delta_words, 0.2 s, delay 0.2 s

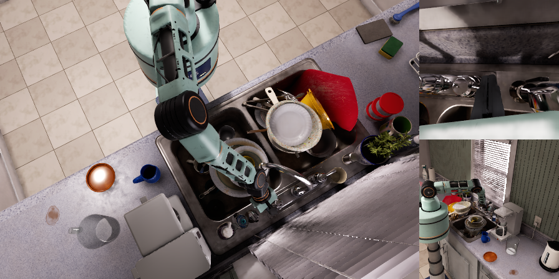R 233 1129 10, 43 75 -50, -76 0 -65, 0. Camera 1192, -1 96 26, 100 1 0

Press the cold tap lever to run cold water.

R left 4 up 29 away 4 tipaway 0
